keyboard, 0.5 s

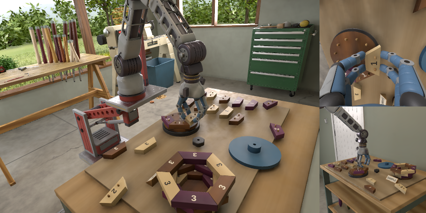R 98 393 711, -1 100 2, 78 1 -62, 31, tips 18 -24 146, 18 24 146, -18 23 146, -18 -24 146. Base. Camera 472, -4 43 90, 100 8 0

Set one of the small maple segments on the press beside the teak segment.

> f13 w1 x15
